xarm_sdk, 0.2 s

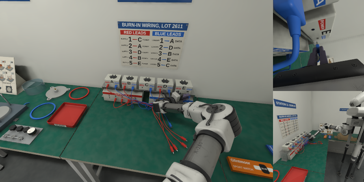R 892 -245 133, 54 -84 -1, 0 -1 100, 9. Base. Head 7 39. Camera 255 11 656, 77 10 -63, 13 -99 0
arm.set_servo_cartesian([892.0, -245.5, 132.7, 90.6, -0.4, 32.5])
arm.set_gripper_position(67)
base.move(0.0, 0.0, 0.0)
head.move(7.2, 38.7)

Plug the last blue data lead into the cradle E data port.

arm.set_servo_cartesian([898.0, -244.7, 133.1, 90.3, -0.3, 32.5])
arm.set_gripper_position(0)
base.move(-0.1, 0.0, 0.0)
